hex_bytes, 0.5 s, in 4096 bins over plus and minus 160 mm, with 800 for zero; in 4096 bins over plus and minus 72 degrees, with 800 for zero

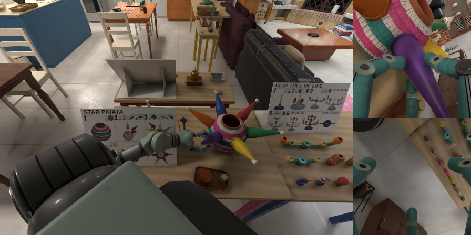R 536 256 196, 0 100 -1, 92 0 39, 110, tips 0 -63 147, 55 31 147, -54 31 147. L 141 578 403, 93 28 26, 30 -95 -3, 33, tips 0 27 146, 15 -9 143, -25 -15 146. Base. Head 43 47. Camera 721, 0 73 68, 100 0 0

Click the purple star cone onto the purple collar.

8038078058008008003988008008008008008008008008008007FB806800800800DF880081C8017D381E7E77EC7DE80B800800800800800
